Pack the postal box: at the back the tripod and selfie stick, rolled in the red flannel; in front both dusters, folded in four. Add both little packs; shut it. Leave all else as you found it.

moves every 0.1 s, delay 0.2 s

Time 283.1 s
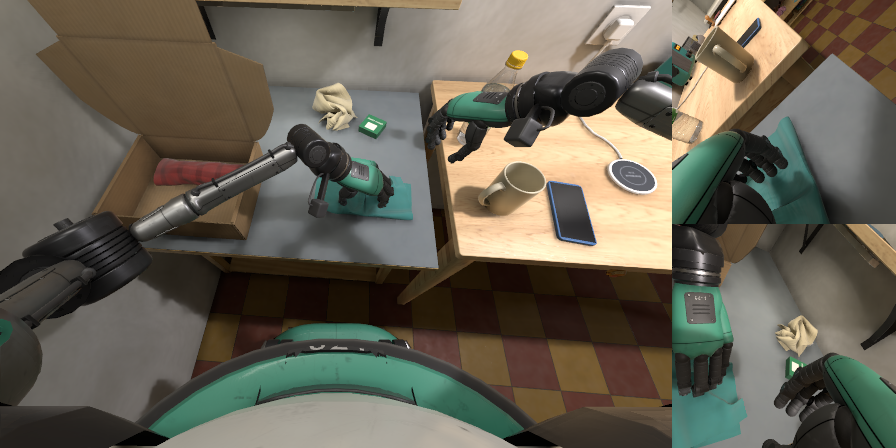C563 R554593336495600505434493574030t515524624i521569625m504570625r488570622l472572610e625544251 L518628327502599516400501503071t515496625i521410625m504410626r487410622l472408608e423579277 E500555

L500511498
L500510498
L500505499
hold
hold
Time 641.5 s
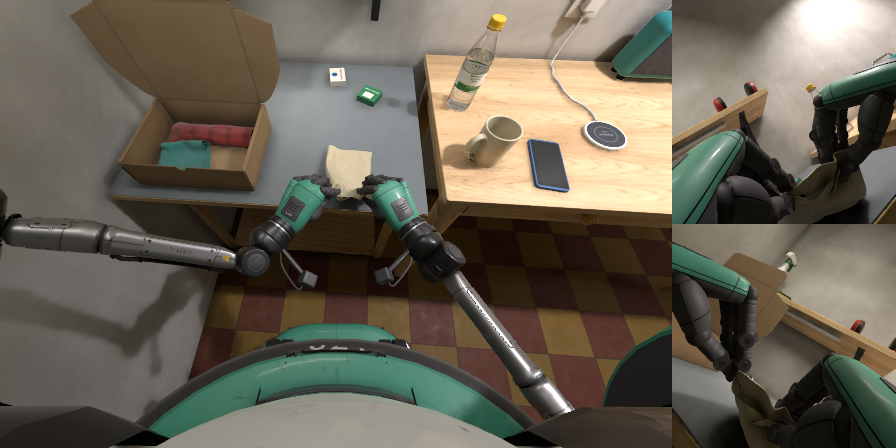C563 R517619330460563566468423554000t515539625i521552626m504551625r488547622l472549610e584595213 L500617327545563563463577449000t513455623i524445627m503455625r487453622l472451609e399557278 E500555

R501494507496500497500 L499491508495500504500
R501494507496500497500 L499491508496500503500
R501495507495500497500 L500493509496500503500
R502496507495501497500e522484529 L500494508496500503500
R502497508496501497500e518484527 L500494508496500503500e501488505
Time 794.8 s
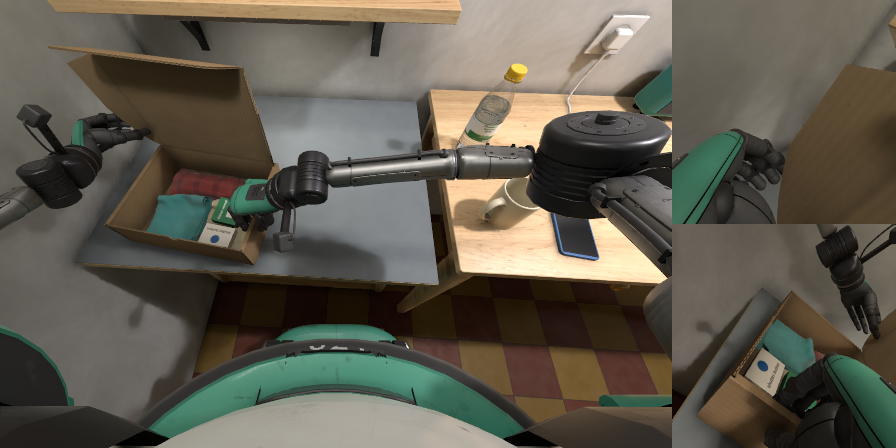C563 R458621311482598504403482516004t517534624i525552625m505552624r488553621l473554609e571556296 L389603364550542576584500445050t515486624i521421626m504420625r488420621l473418610e378555236 E500555

L503501499500504500500
L502501499500504500500
L502501498500504500500e498495500
L501501498499503500500e498494500
L501501498499503500500e499497499
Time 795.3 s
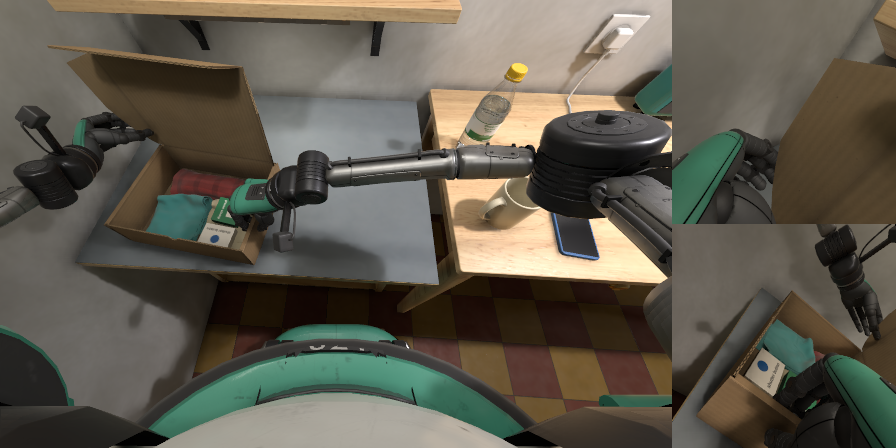C563 R458621311482598504403482516004t517534624i525552625m505552624r488553621l473554609e571556296 L392603363555542572580501440050t515486624i521421626m504420625r488420621l473418610e378554236 E500555

L500501497500502500500i500501499e500500497
L499501496i500502499e499498497
L499500496500501500500e499497496
L498500495500502500500i500502500e499498495
L498500495i500502500
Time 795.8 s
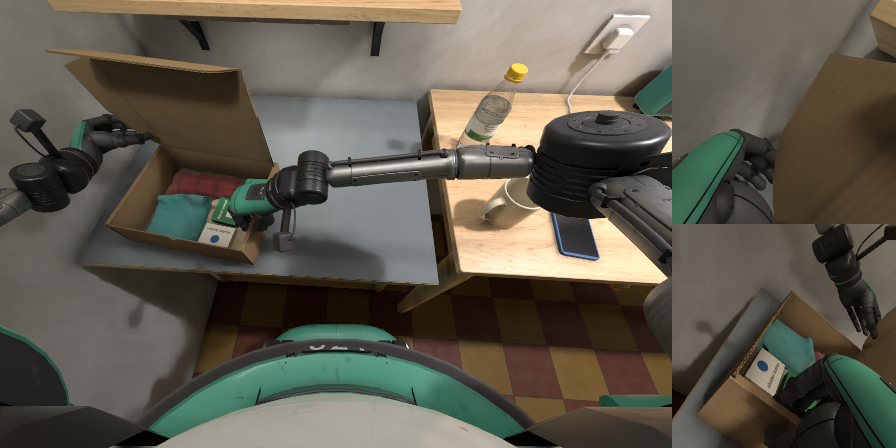C563 R458621311482598504403482516004t517534624i525552625m505552624r488553621l473554609e571556296 L392603361557543570577500436051t515486624i521419625m504420625r488420621l473418610e377552235 E500555

L498501495500501500500
L499500495500501500500
L499501495500501500500i500503500
L499501495500501500500
L498501496500501500500
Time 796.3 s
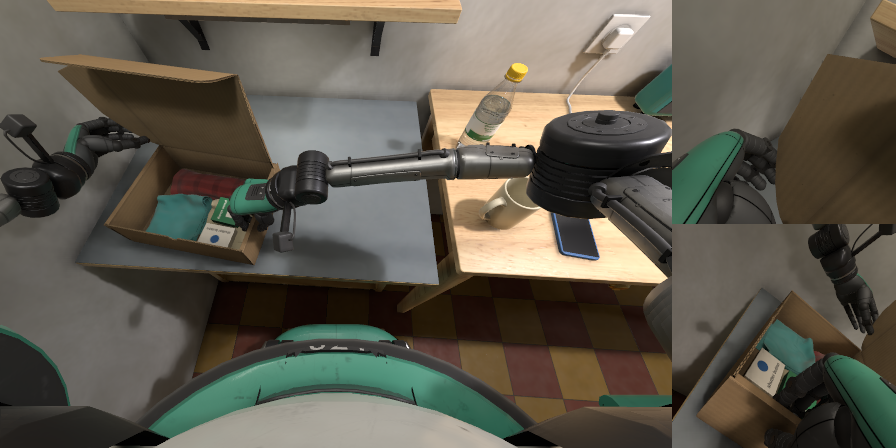C563 R458621311482598504403482516004t517534624i525552625m505552624r488553621l473554609e571556296 L391603358559543568575500434051t515486624i521420625m504420625r488420621l473418610e377552232 E500555

L499500496500501500500i500503501
L499500496500501500500
L499501496500501500500
L499502496500501500500
L499501495500501500500i500505500
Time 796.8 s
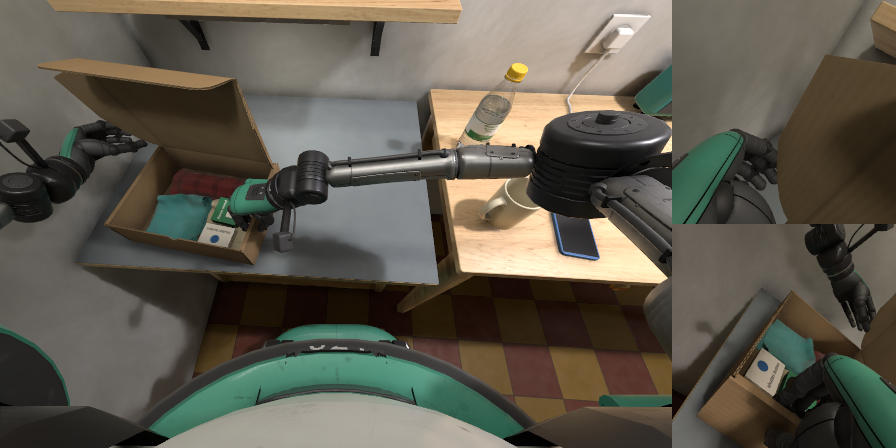C563 R458621311482598504403482516004t517534624i525552625m505552624r488553621l473554609e571556296 L390603356561543567574500433051t515486624i521419626m504420625r488420621l473418610e377553229 E500555

L499501495500501500500i499505499
L499500495500501500500
L499500495500502500500i499505499
L500499495
L500499495500501500500i500505500
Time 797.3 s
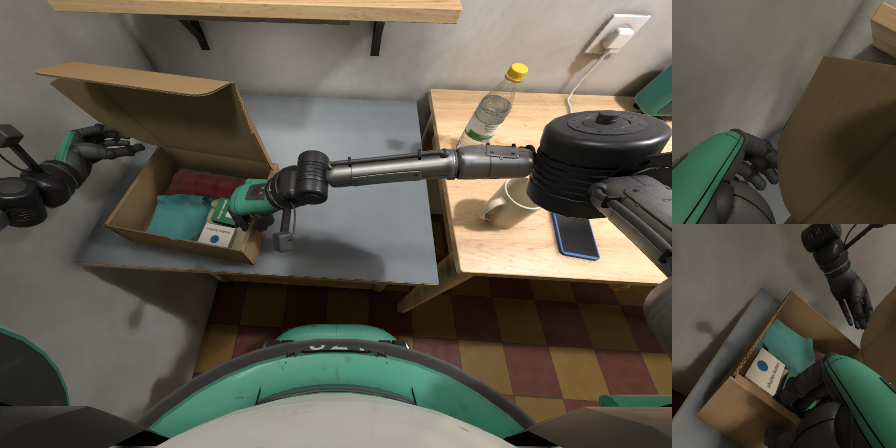C563 R458621311482598504403482516004t517534624i525552625m505552624r488553621l473554609e571556296 L390604353562543566573500431051t515486624i521420625m504420625r488420621l473418610e378555226 E500555

L500499496501501500500
L500499495500502500500i501505500
L500498495
L501497496
L501498496501501500500i500505499
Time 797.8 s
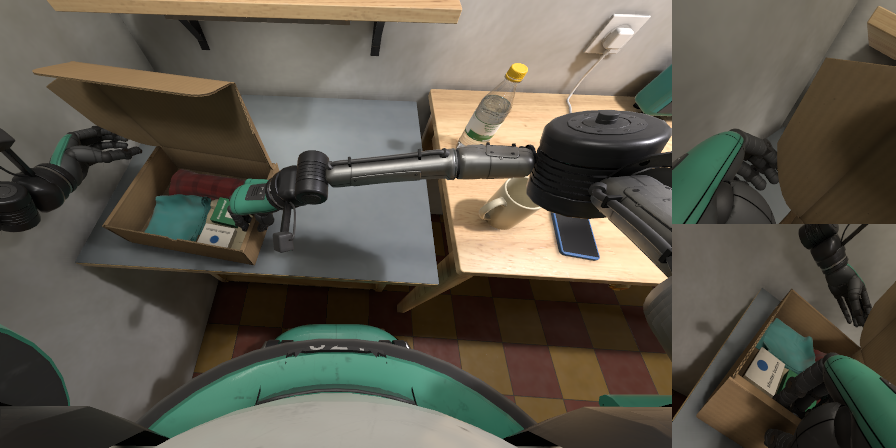C563 R458621311482598504403482516004t517533624i525552625m505552624r488553621l473554609e571556296 L390603351564543564571500429051t515486624i521420626m504420626r488420621l473418610e379556223 E500555

L501497496
R500509500 L501497496500501500500
L502497497i499506499
hold
Lm499501500
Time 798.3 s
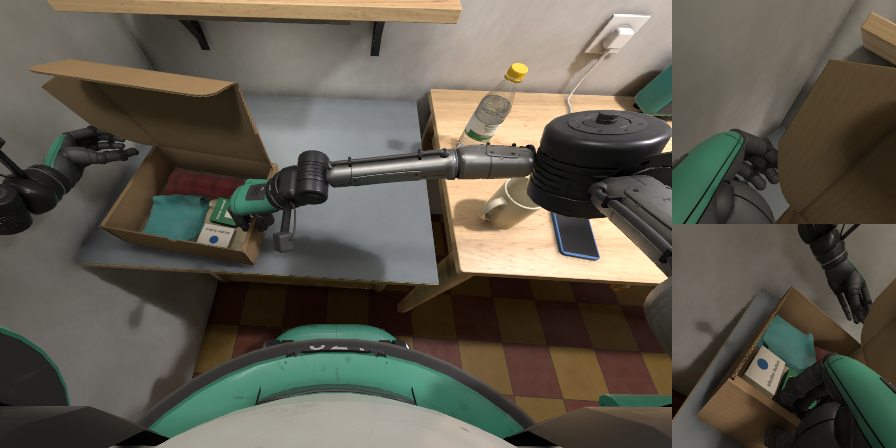C563 R458621311482598504403482516004t517533624i525552625m505552624r488553621l473554609e571556296 L390601349565542563569500428051t515486624i521420625m504420626r488420621l473418610e379556221 E500555

Li500507500
hold
L500502499
L500504499i500508500
L500506499
L501506498i500508499m501500500
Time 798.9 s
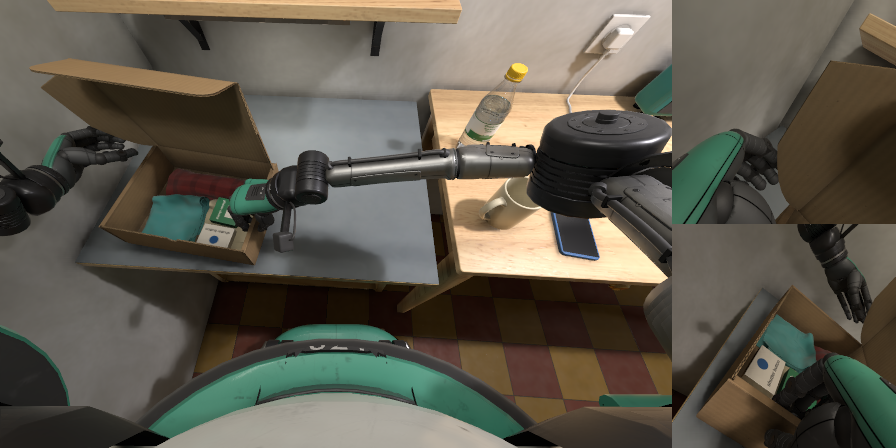C563 R458621311482598504403482516004t517533624i525552625m505552624r488553621l473554609e571556296 L390601348565542563569500428051t515486624i521420626m503420626r488420621l473418610e379555221 E500555

L501505497
L502504497
L502503498
L502502498i499507499
L503502497500501500500
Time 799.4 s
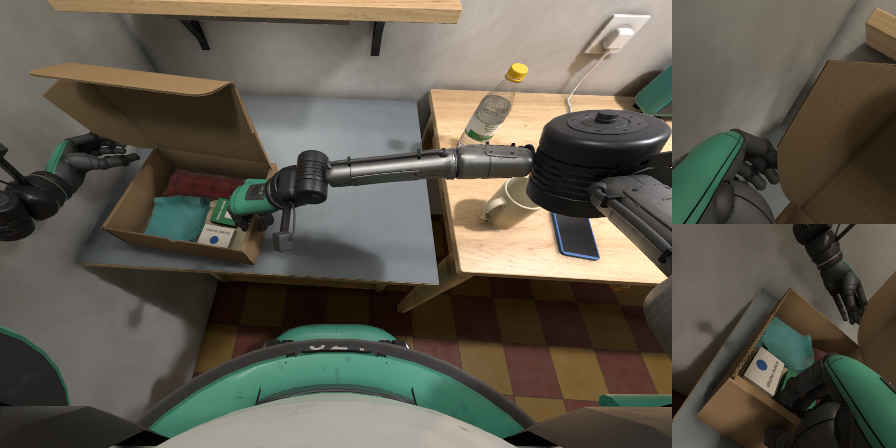C563 R458621311483598504403482516004t517533624i525552625m505552624r488553622l473554610e571556296 L390604347565542563569500428050t515486624i521421625m504420626r488420621l473418610e380558220 E500555

L504501496
L505501496
L505501497500501500500
L505501497
L505500498
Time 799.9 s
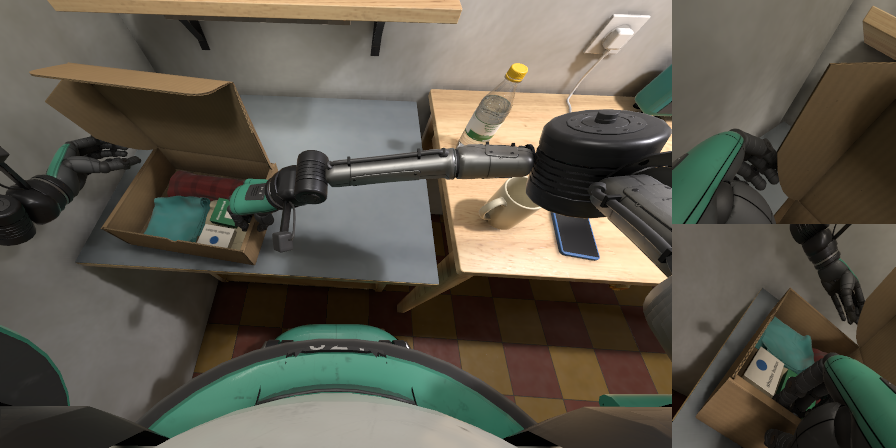C563 R458621311483598504403482516004t517533624i525552625m505552624r488553622l473554610e571556296 L391604345565542563569500428050t515486624i521421625m504420626r488420621l473418610e380559218 E500555

L505500498499501500500i500506500
L505500498
L506501498
L506501499i500506500
L506500499i501505499
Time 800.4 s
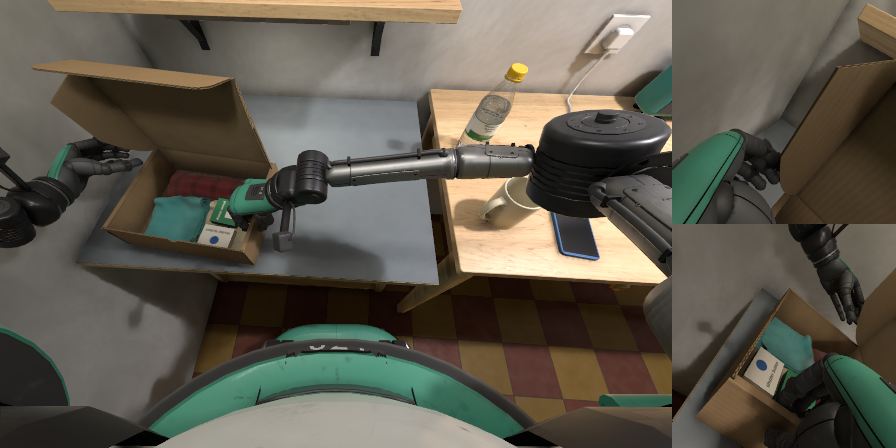C563 R458621311483598504403482516004t517533624i525552625m505552624r488553622l473554610e571556296 L393604344566543562568500427050t515486624i520421626m504420626r488420621l473418610e380557217 E500555

L506500499
L506500499500501500500
L506500499500502500500
L506500500
L506500500
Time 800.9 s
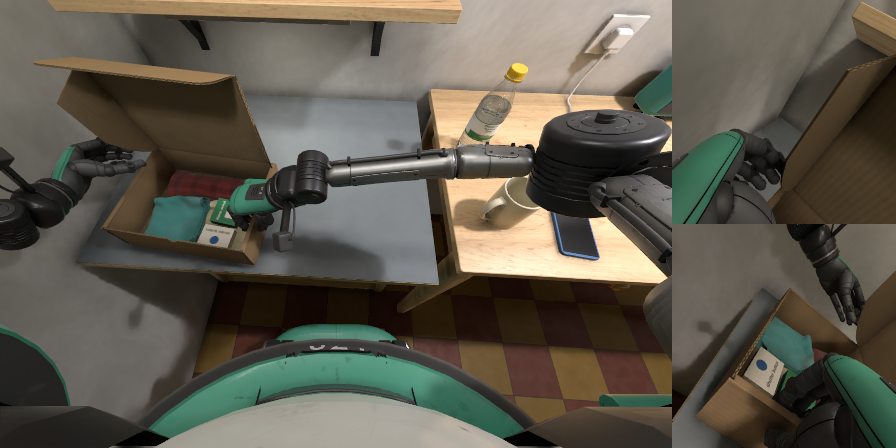C563 R458621311483598504403482516004t517533624i525552625m505552624r488553622l473554610e571556296 L395604343566543562568500427050t515486624i521421625m504420626r488420621l473418610e380557216 E500555

L506500500i500504500
L506500500500502499500
L506500500
L506500500
L506500500500501500500
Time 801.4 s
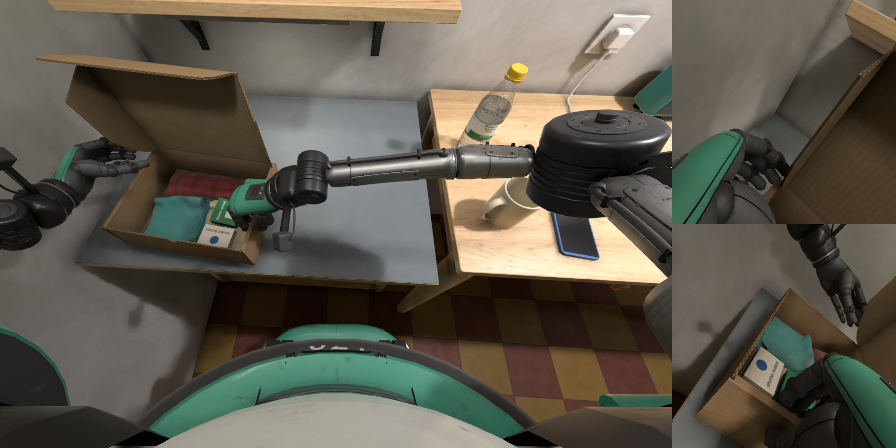C563 R458621311483598504403482516004t517533624i525552625m505552624r488553622l473554610e571556296 L397603342568542561567500426050t515486624i521421625m504420626r488420621l473418610e380557216 E500555

L505500500i499504500
L505500501500502500500
L506500501
L506501501
L506501502i501504500
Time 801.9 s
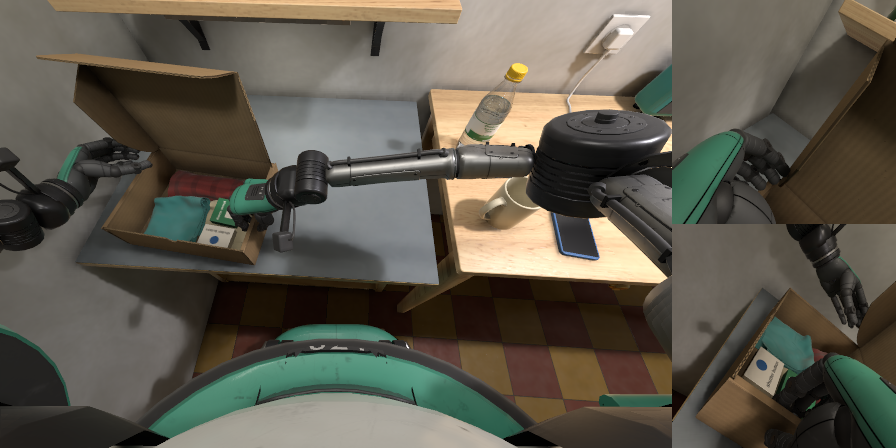C563 R458621311483598504403482516004t517533624i525552625m505552624r488553622l473554610e571556296 L399603342568542560566500425050t515486624i520421625m504420626r488420621l473418610e380557216 E500555

L506500502500502500500
L506499502
L506500502i501505500
hold
hold
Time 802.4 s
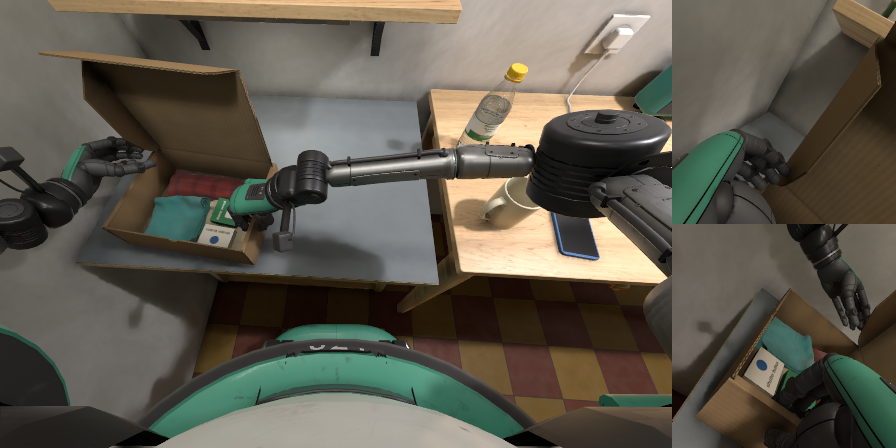C563 R458621311483598504403482516004t517533624i525552625m505552624r488553622l473554610e571556296 L401603342569542559565500424051t515486624i521420626m504420626r488420621l473418610e380557216 E500555

hold
L498501502
L495501502499502500500i500506499
L493500502
L492500502
L492499503
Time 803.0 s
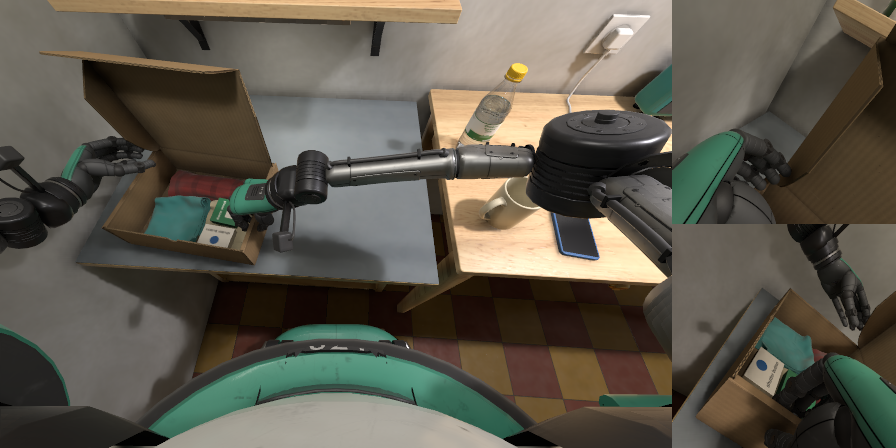C563 R458621311482598504403482516004t517533624i525552625m505552624r488553622l473554610e571556296 L400603343570542558564500423050t515486624i521421626m504420626r488420621l473418610e380557217 E500555

L492498503
L492496503i500502500
L494495503i500501500
L495495504i500499500
L496494503500501500500
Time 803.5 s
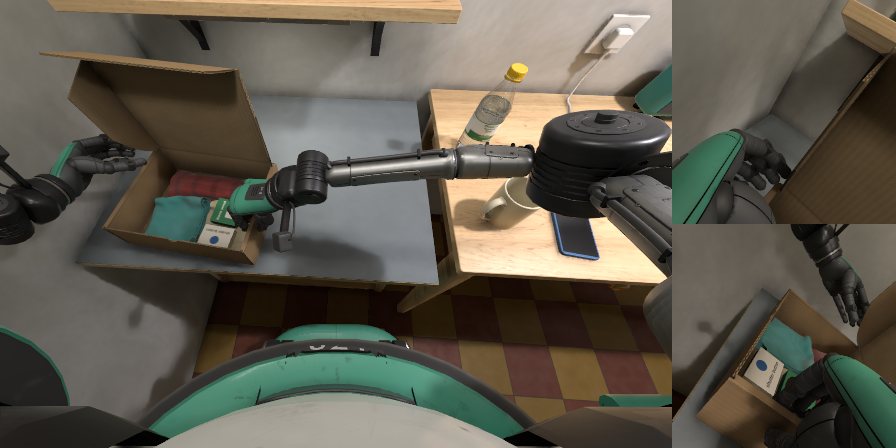C563 R458621311482598504403482516004t517533624i525552625m505552624r488553622l473554610e571556296 L396602344570542557564499423049t515486624i521424625m504420626r488420621l473418610e380558217 E500555

L496493503501501499500
L497492503i500499500
L497490503501500499500
L498490502
L499490501501501499500
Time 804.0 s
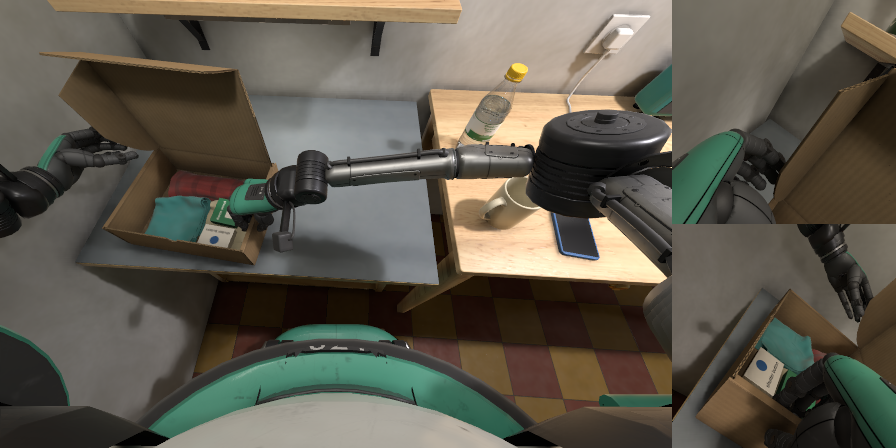C563 R458621311483598504403482516004t517533624i525552625m505552624r488553622l473554610e571556296 L393599345571541557563500422050t515486624i521422625m504420626r488420621l473418610e380558218 E500555

L499489502
L499490502i500500501
L500491501500501499500
L500491500
L500490501501500499500
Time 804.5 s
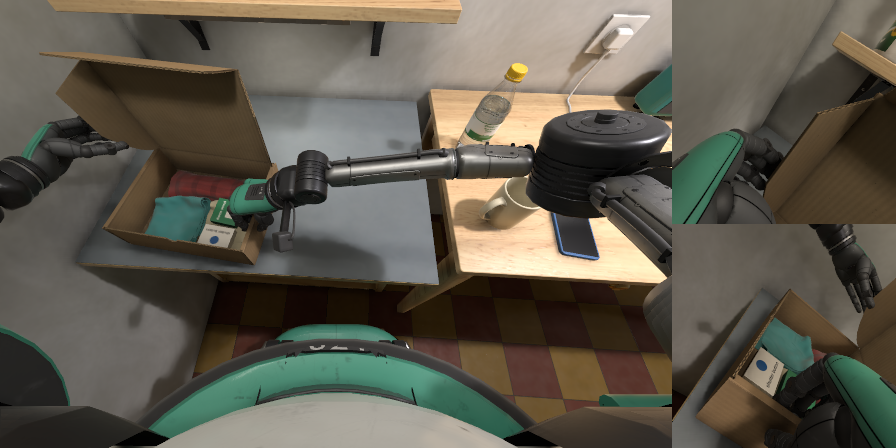C563 R458621311482598504403482516004t517533624i525552625m505552624r488553622l473554610e571556296 L393593346572540557562500422050t515486624i521421625m504420626r488420621l473418610e379555218 E500555

L500490501501500499500
L500490501501501499500i501501499
L500490501e498494499
L500490501e497492500
L500489501500500499500i500501500e498493499
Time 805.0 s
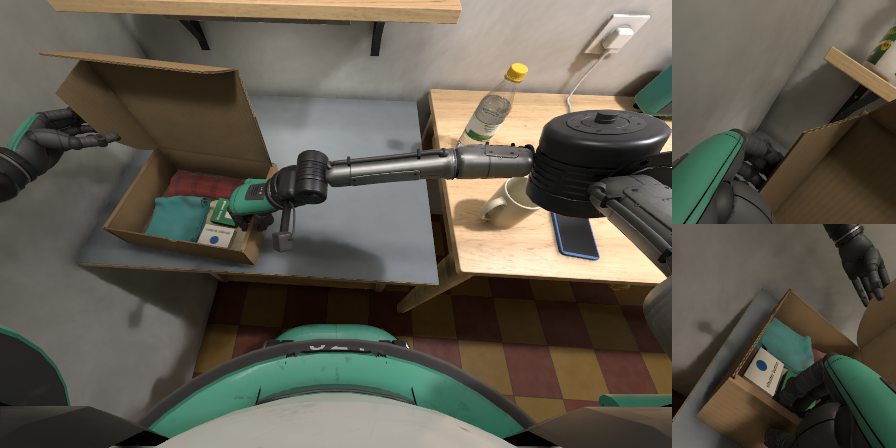C563 R458621311482598504403482516004t517533624i525552625m505552624r488553622l473554610e571556296 L393587346573538557561500421050t515486624i521420626m504420626r488420621l473418610e379554217 E500555

L500490501501501499500e499496499
L500494500e499497500
L500499500i499502500e500500499
hold
hold
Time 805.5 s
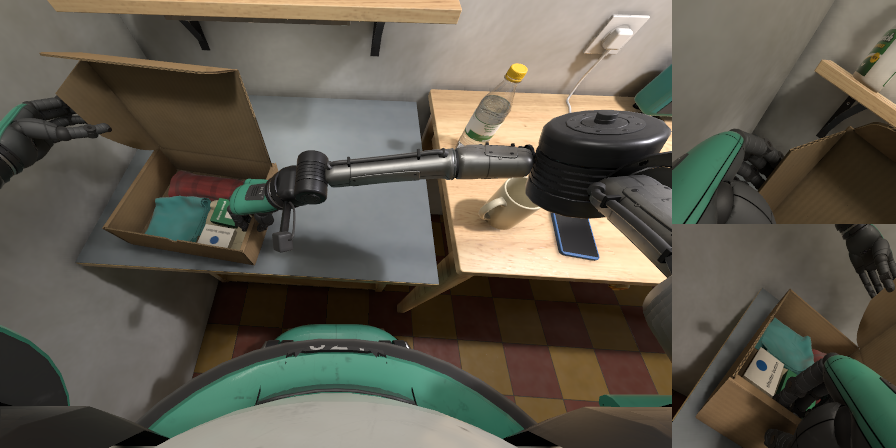C563 R458621311482598504403482516004t517533624i525552625m505552624r488553622l473554610e571556296 L393582346574536556561500420050t515486624i522420625m504420626r488420621l473418610e377550217 E500555

Rt501523492i495488495m500495498r500497499l500498499
Rt500508498i498496499m500498499r500499500l500499500
Rt500499500i501500500m500501500r500501500l500501500
Rt500499500i502501500m500501500r500501500l500501500
Rt500498500i501501499m500501500r500502499l500502500
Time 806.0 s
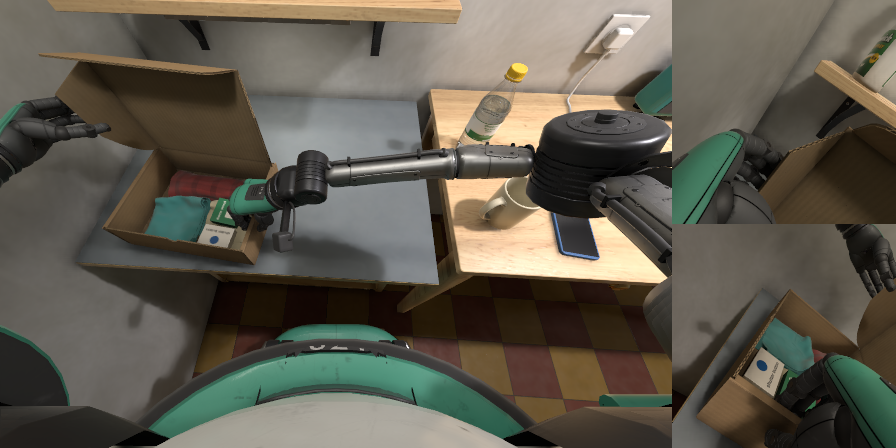C563 R458621311483598504403482516005t516533624i524553626m505553625r488554622l473555610e571556296 L393582345574536556561500420050t515486624i521421625m504420626r488420621l473418610e378551217 E500555

Rt500498500i500502499m500502500r500502500l500502500 Li501501500
Rt500495500i501508500m500508500r500505500l500506500
Rt499490500i499515500m500511499r500512500l500510500
Rt499489500i498517500m500513500r500516500l500513500
Rt499493500i496511500m499511500
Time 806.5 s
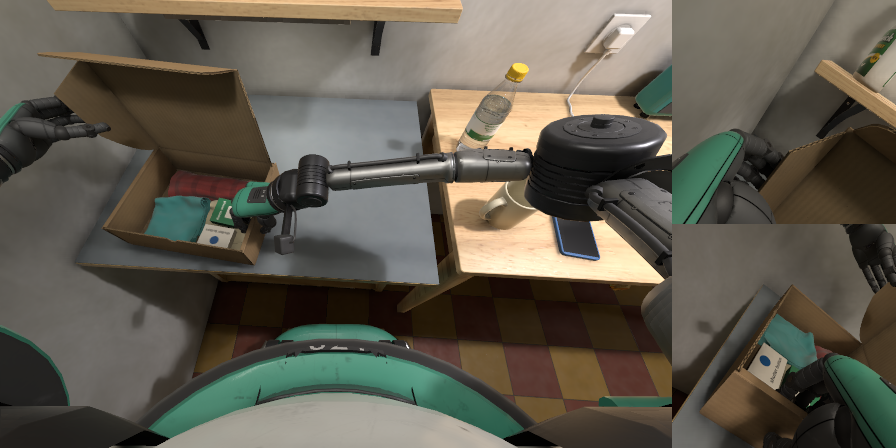C563 R459623311483598503403483517015t516529624i526559625m505559625r488558622l473560610e571557295 L393582345574536556561500420050t515486624i521421625m504420626r488420621l473418610e378551216 E500555

Rt500498500m499507501l500508499
Rt500501500i497501500l499505499
Li499500500
Ri499500500
hold
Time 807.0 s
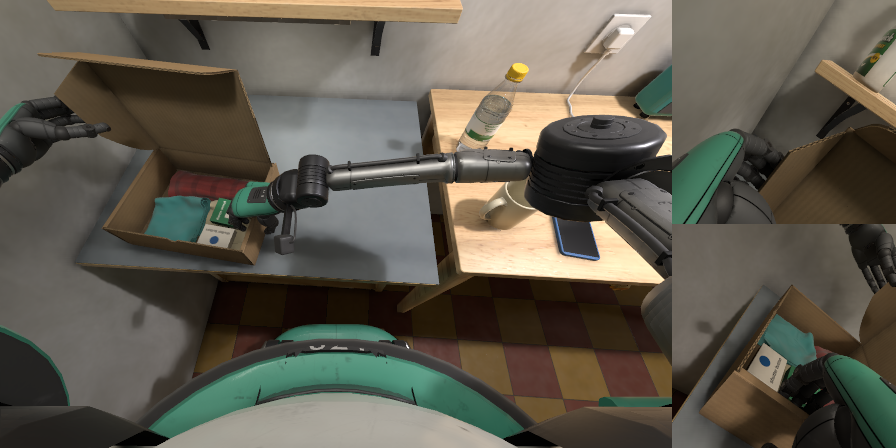C563 R459623311483598503403482517036t515521624i522573625m504572625r488573622l473574609e571557295 L393582345574536556561500420050t515486624i521421625m504420626r488420621l473418610e378551216 E500555

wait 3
R500500498 Li501500500
hold
hold
R501499500
hold
R500499500t500497500i500503500m500503500r500503500l500503500
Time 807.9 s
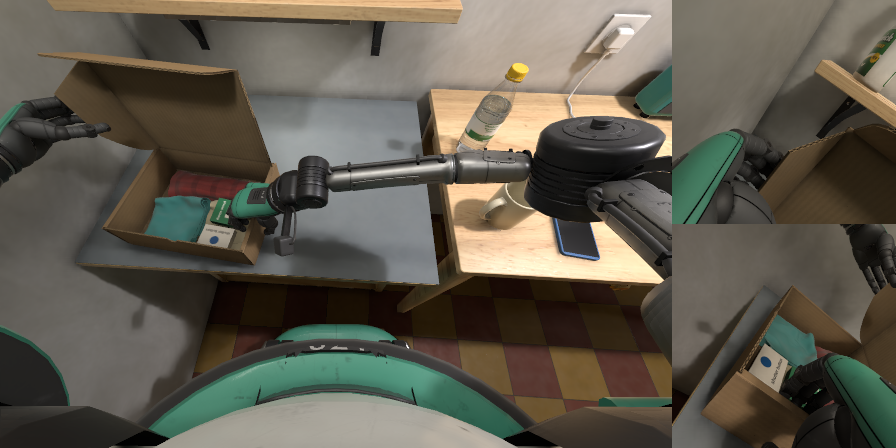C563 R459623310483598503403482517036t515521624i521573625m504572625r488573622l472575609e571557295 L393582345574536556561500420050t515486624i521420625m504420626r488420621l473418610e378551216 E500555

R500495500
R500490500
R501488500
R501488500
R501488500 Li499501500
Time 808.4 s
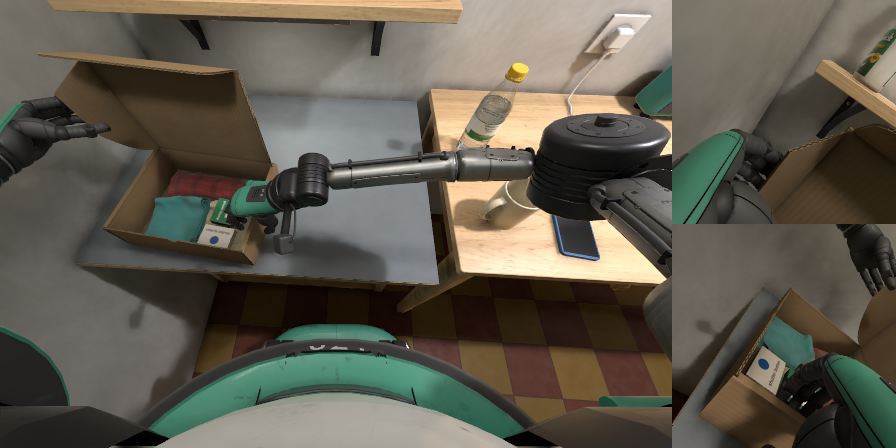C563 R459621310483598503403482517041t515519624i521575625m504575625r488576622l472578609e572556295 L393582345574536556561500420050t515486624i521420625m504420626r488420621l473418610e378551216 E500555

R501488500
R501487500 Li499501499
R501487500499499500500
R501488501
R501488501499500501500
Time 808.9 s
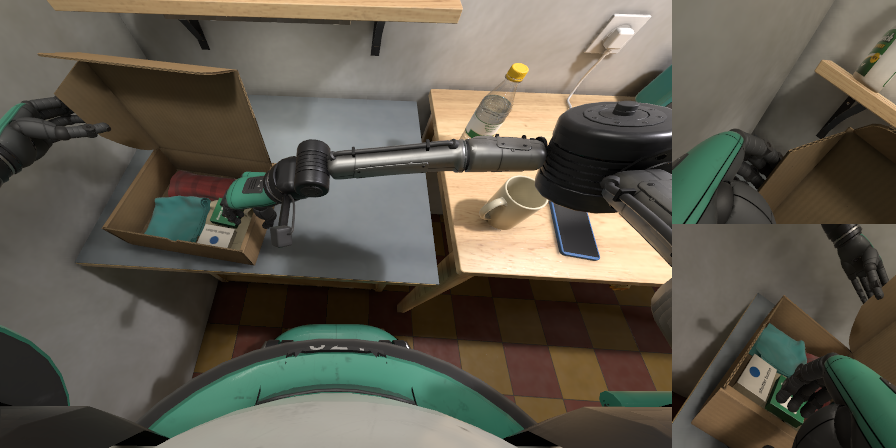C563 R459615310483598503403482517041t515519624i521576625m504575625r488576622l472578609e573553296 L393582345574536556561500420050t515486624i521421625m504420626r488420621l473418610e378551216 E500555

R505487502496503503500 Li501501501
R509487502492507506500
R514487503490508508500
R519488503490508508500
R523488504490508508500e528498489
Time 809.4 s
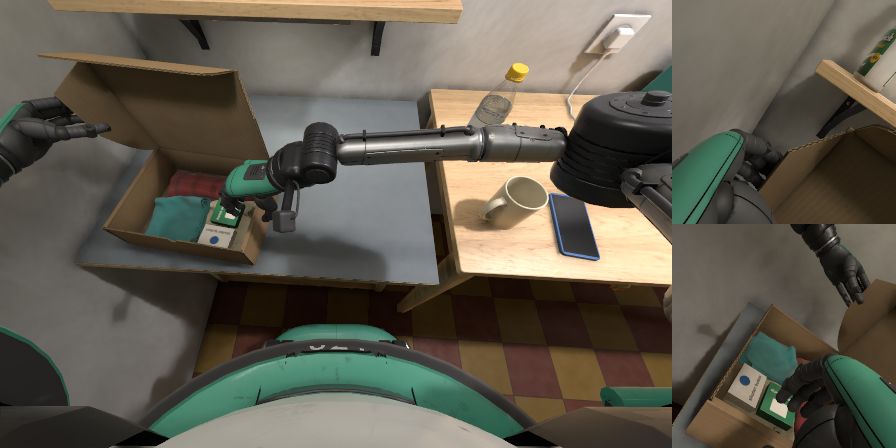C563 R461608311478598498405479522041t515519624i521576625m504575625r488576622l472578609e578551296 L393582345574536556561500420050t515486624i521421625m504420626r488420621l473418610e378551216 E500555

R524489504490509507500e528497488
R524488505490509507500e527497487
R523488504490508508500
R521488505490508508500
R518489505490508508500
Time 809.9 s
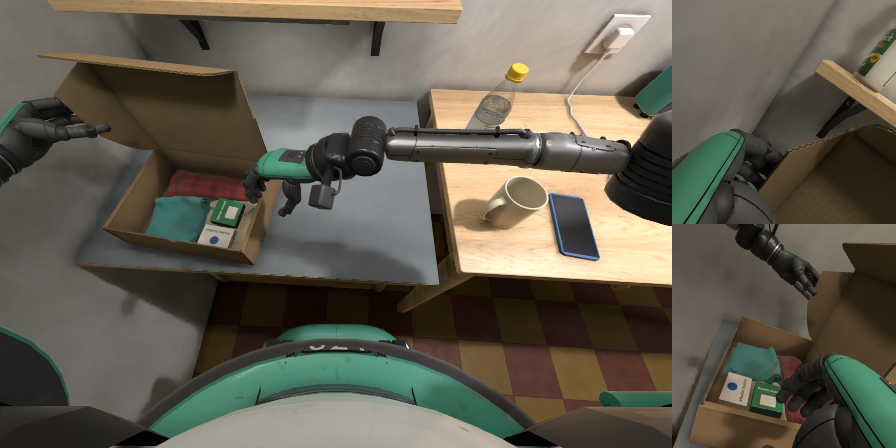C563 R472601312463592485413472541041t515519624i521576625m504575625r488576622l472578609e592551290 L393582345574536556561500420050t515486624i521421626m504420626r488420621l473418610e378551216 E500555

R514490507490508508500
R511490508490508508500
R510490510490508507500
R510490512490508508500
R510490514489508508500
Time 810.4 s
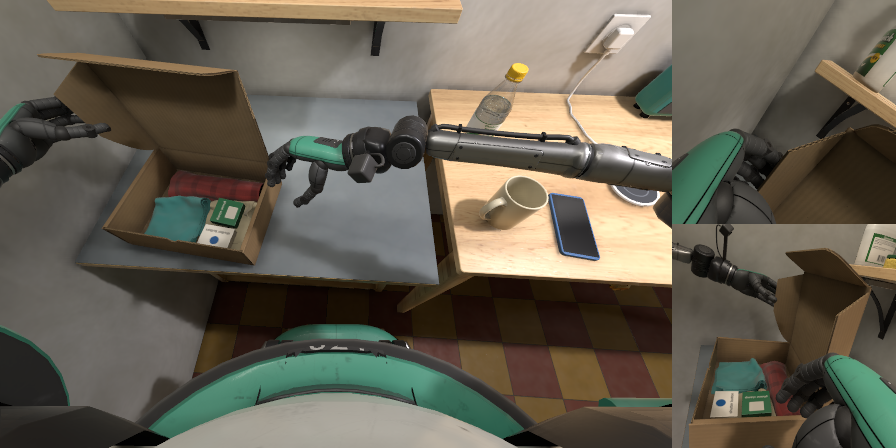C563 R480595315447581476426469559041t515519624i521576625m504575625r488576622l472578609e602551282 L393582345574536556561500420050t515486624i521421626m504420626r488420621l473418610e378551216 E500555

R510490515489508508500
R510490517490509508500 Li499501499
R508491517490509508500
R507491517490509508500
R507491518490508508500
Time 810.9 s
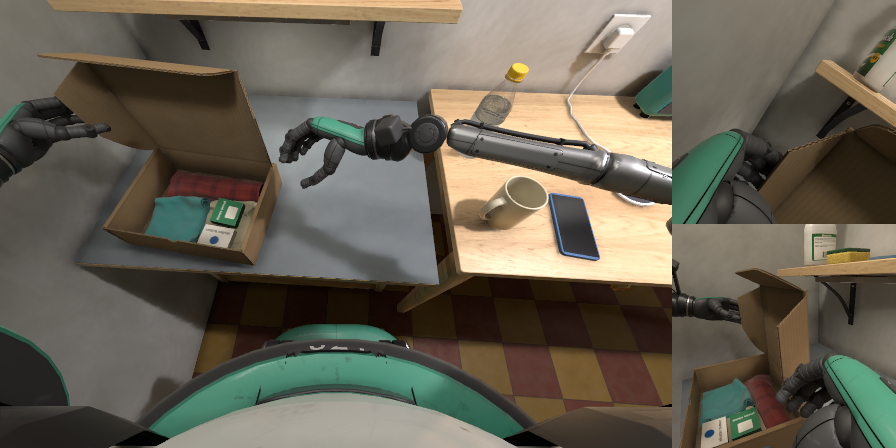C563 R485589323431567471441472575041t515519624i521576625m504575625r488576622l472578609e606554278 L393582345574536556561500420050t515486624i521421625m504420626r488420621l473418610e378551216 E500555

R506491517490508508500
R505492515490509508500
R503492514490509508500 Li501500501
R502493513490508507500
R500493511493506506500
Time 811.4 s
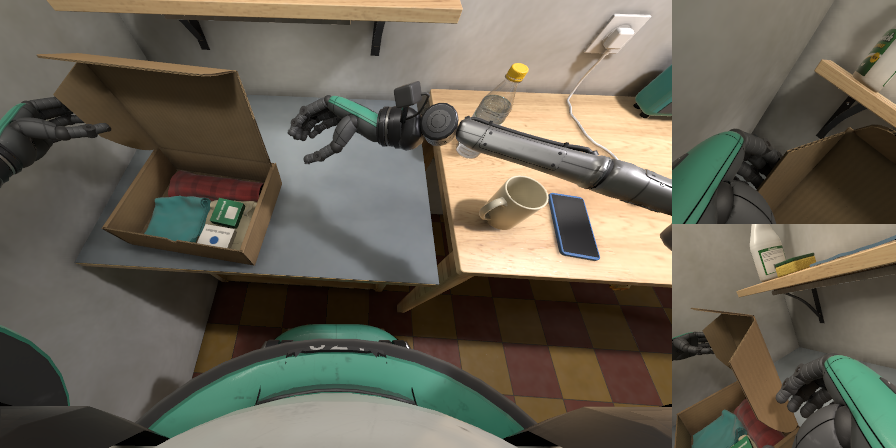C563 R488583332418550472457480588041t515519624i521576625m504575625r488576622l472578609e606557275 L393582345574536556561500420050t515486624i520421625m504420626r488420621l473418610e378551216 E500555

R498492510495505504500
R495492510496504503500
R492492510496504503500 Li500501500
R490493509496503504500e493491511
R488493509496503504500e492490512
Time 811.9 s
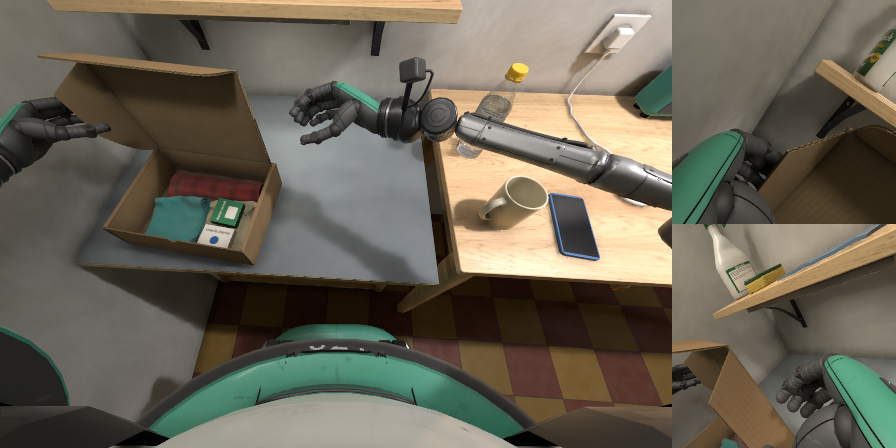C563 R487579338411538476469488594041t515519624i521576625m504575625r488576622l472578609e605556277 L393582345574536556561500420050t515486624i521420626m504420626r488420621l473418610e378551216 E500555

R486494508496504503500e490489514
R485495508496504503500e489486515
R483494507496504503500
R483494507496504503500
R489497504 Li500501499
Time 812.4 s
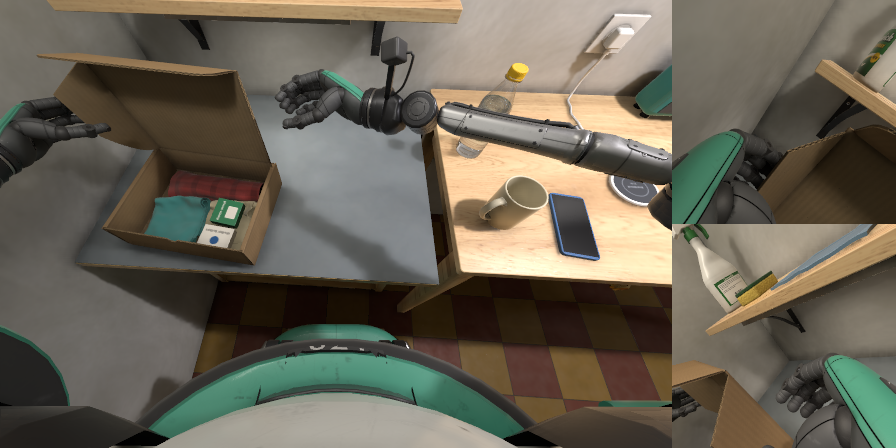C563 R480575343407530479476494597041t515519624i521576625m504575625r488576622l472578609e600551284 L393582345574536556561500420050t515486624i521421626m504420626r488420621l473418610e378551216 E500555

hold
hold
hold
R497499500 L500499498
R494499499 L500499497500499500500
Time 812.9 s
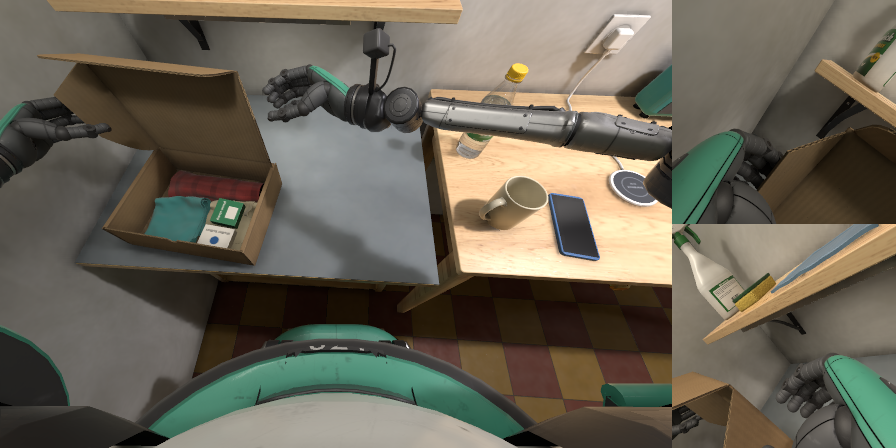C563 R475574345406527481479497598041t515519624i521576625m504575625r488576622l472578609e597546288 L393582345574536556561500420050t515486624i521421625m504420626r488420621l473418610e378551216 E500555

R493500499 L501500496i499501501
R493500499 L501500496
R493499500 L501499496500500499500
R493499500501500500500e493491506 L501500496i500502500
R493500499e493492506 L502500496500500500500
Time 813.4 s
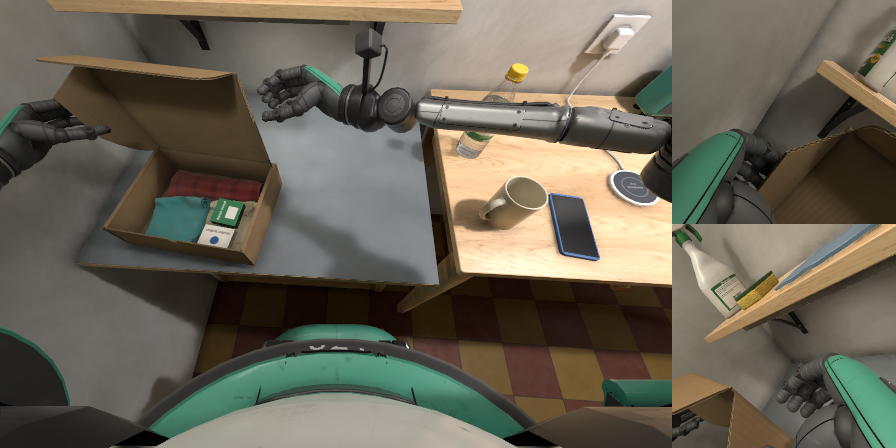C563 R472574345406527481479497598041t515519624i521576625m504575625r488576622l472578609e595545290 L393582344574536557561500421051t515486624i521420626m504420626r488420621l473418610e378550215 E500555

R493500499e493494505 L503500496
R492500499e493495505 L503500496
R492498500e493495505 L504499496
R493500500e493496505 L505499496
R493500500e493496504 L505499497i501503499
